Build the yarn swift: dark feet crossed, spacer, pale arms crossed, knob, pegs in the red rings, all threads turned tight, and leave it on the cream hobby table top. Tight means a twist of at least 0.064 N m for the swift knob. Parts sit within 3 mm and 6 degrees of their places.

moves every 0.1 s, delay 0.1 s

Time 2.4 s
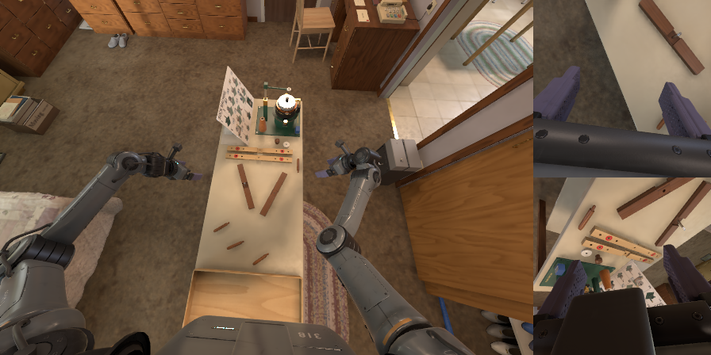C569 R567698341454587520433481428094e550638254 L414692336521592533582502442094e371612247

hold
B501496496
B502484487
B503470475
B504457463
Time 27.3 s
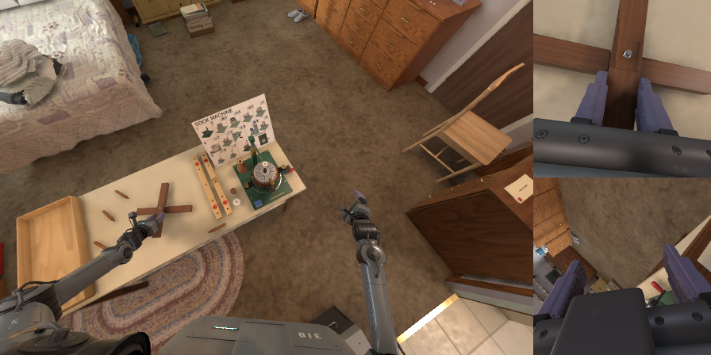C569 R600701298516569571462570440094e579642172 L361737285499577564599494509035e373614211

hold
L499499501
hold
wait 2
L499505501502500501500
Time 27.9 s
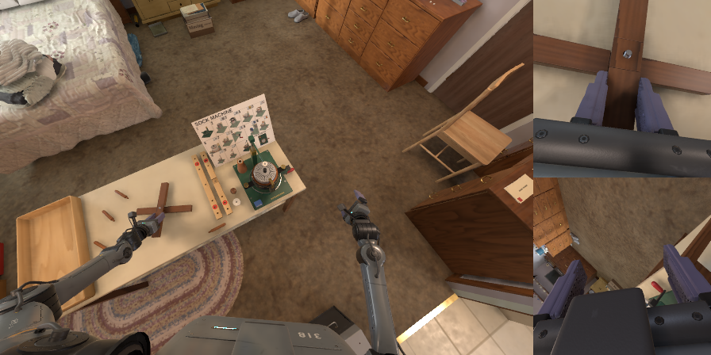C569 R600701298516569571462570440094e579642172 L361736286499577564599494509035e373614211

L499511501503500501500
L499514501502500501500
L498513501501500501500
L497511502
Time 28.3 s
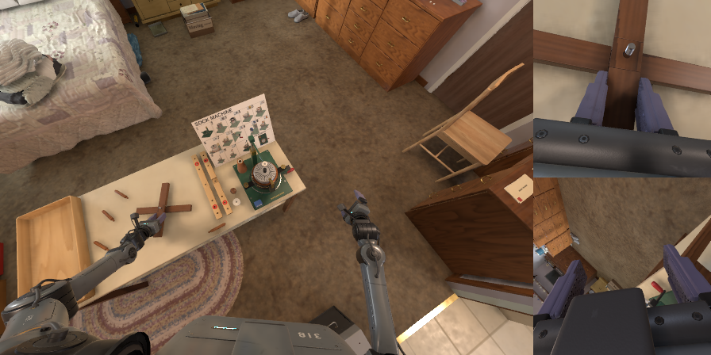C569 R600701298517569571462570440094e579642172 L360741286498575566600495508035e377619212

L497510502
L498506501
L499502501
hold
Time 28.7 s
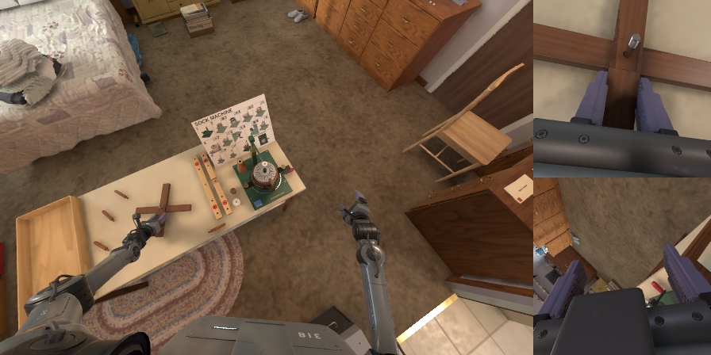C569 R600701298517569571462570440094e579642172 L359745287498575566600495508035e382623214

L500500500
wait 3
L501500499
hold
hold
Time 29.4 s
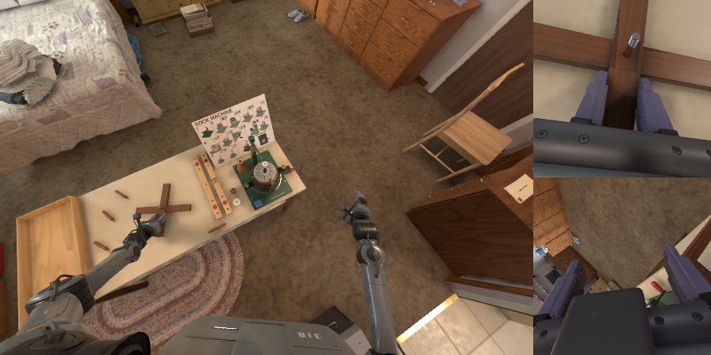C569 R600701298516569571462570440094e579642172 L360745286498575566600495508035e382624214

hold
L500501500501500501500
L500502500502500503500
L500504500502500503500
L500504500501500503500
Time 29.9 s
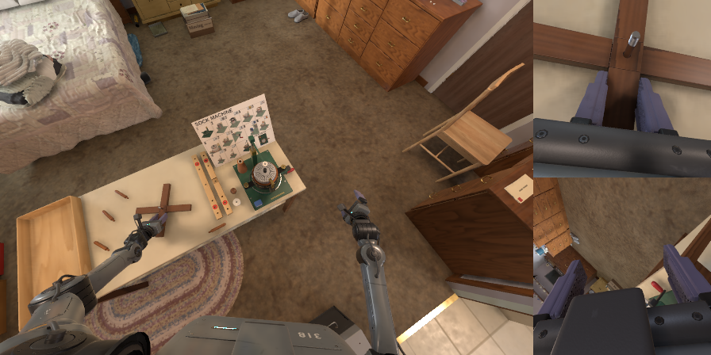C569 R600701298516569571462570440094e579642172 L360745286497574567600497508035e383625214

hold
L500501500
hold
hold
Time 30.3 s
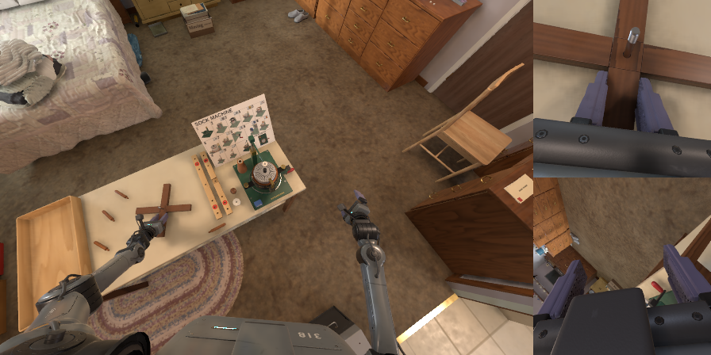C569 R600701298516569571462570440094e579642172 L360746286495573568600500508035e385626214

L500500500500500500519
hold
hold
hold
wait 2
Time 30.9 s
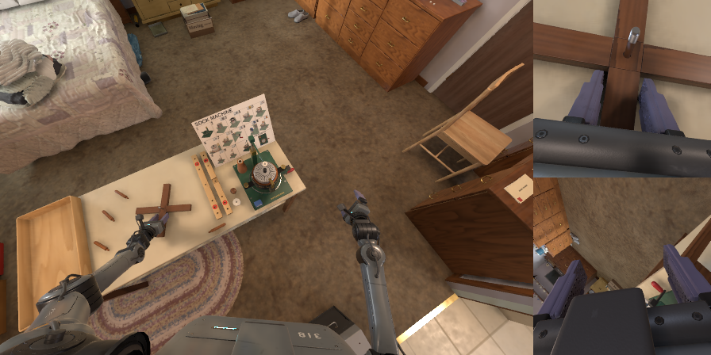C569 R600701298516569571462570440094e579642172 L360746286494573568600500508051e385626214

hold
hold
L500489495
L502477491500501500500
L509468490500504500500
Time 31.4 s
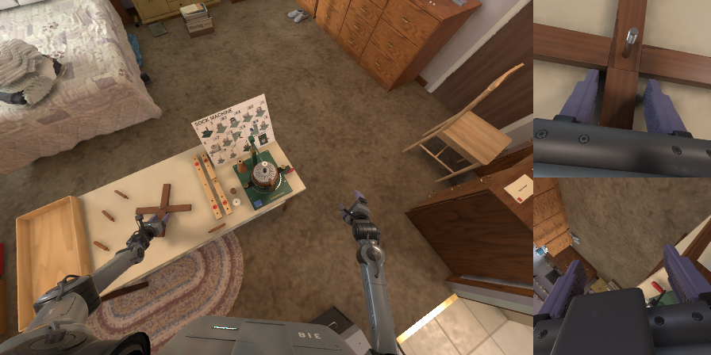C569 R601701299517569571462571440094e579642172 L360745286495573568600500508054e382624213

L523465494500507500503
L537471501500509500500
L546479507500510499500
L551485511501510499500
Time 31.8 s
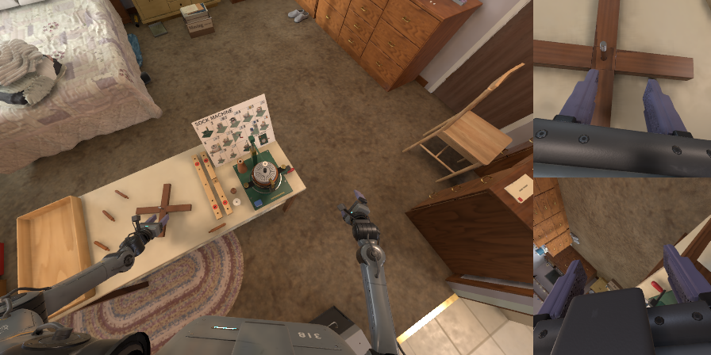C569 R600701298516569571462570440094e579642172 L367732283499574568600501501054e369609209

L551487512501511500500
L551489512500511500500
L550491513500511500500
L551492514500511499500
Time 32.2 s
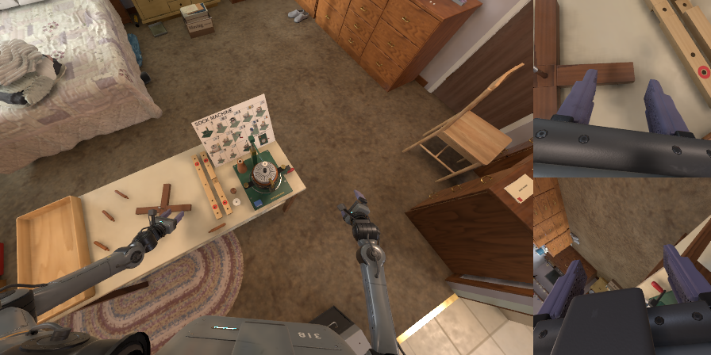C569 R600701298516569571462570440094e579642172 L391725288511573567599500483057e368606211

L552493513500512499500
L551494513500512500500
L551496513500512500500
L551497514500512499500
